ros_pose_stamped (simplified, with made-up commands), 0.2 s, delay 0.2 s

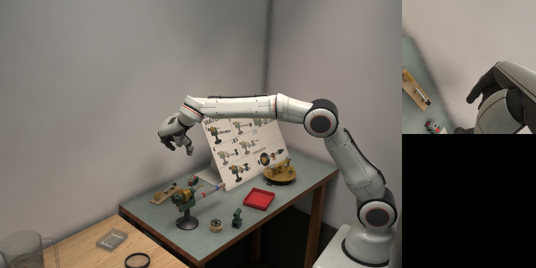R 785 116 213, 5 -50 -86, 100 10 0, 35, tips 21 27 176, 22 105 178, 9 62 106, -14 57 94, -30 56 85. Camera -179 1292 978, 54 -73 -42, -81 -59 0
pose: {position: {x: 0.7850, y: 0.1162, z: 0.2135}, orientation: {x: 0.649, y: 0.714, z: -0.177, w: 0.193}}
gripper: {position: 0.0346}
thumb: {thumb_x: 0.0212, thumb_y: 0.0274, thumb_z: 0.1764}
index: {index_x: 0.0219, index_y: 0.1047, index_z: 0.1778}
middle: {middle_x: 0.0087, middle_y: 0.0619, middle_z: 0.1058}
ring: {ring_x: -0.0143, ring_y: 0.0574, ring_z: 0.0939}
little: {little_x: -0.0301, little_y: 0.0555, little_z: 0.0849}

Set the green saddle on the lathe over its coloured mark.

pose: {position: {x: 0.7855, y: 0.1086, z: 0.1998}, orientation: {x: 0.649, y: 0.714, z: -0.177, w: 0.193}}
gripper: {position: 0.0345}
index: {index_x: 0.0217, index_y: 0.1047, index_z: 0.1778}
middle: {middle_x: 0.0086, middle_y: 0.0620, middle_z: 0.1063}
ring: {ring_x: -0.0144, ring_y: 0.0577, ring_z: 0.0936}
little: {little_x: -0.0304, little_y: 0.0550, little_z: 0.0842}
